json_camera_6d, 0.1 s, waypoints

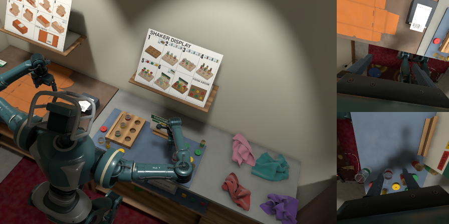R 13 190 1722, -10 63 77, 11 -76 64, 52. L -677 -124 1643, -12 63 77, 91 37 -16, 110. Base. Camera 1566, 12 -63 -77
{"right": {"position": [0.013, 0.190, 1.722], "rotation": [-0.989, -0.149, -0.007, 0.110, -0.763, 0.636], "gripper": 0.052}, "left": {"position": [-0.677, -0.124, 1.643], "rotation": [0.390, -0.680, 0.621, 0.913, 0.374, -0.164], "gripper": 0.110}, "base": [0.000, 0.000, 0.000]}

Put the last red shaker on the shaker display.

{"right": {"position": [0.040, 0.214, 1.714], "rotation": [-0.970, -0.239, 0.046, 0.212, -0.738, 0.641], "gripper": 0.052}, "left": {"position": [-0.676, -0.124, 1.643], "rotation": [0.390, -0.680, 0.620, 0.913, 0.375, -0.164], "gripper": 0.110}, "base": [0.000, 0.000, 0.000]}
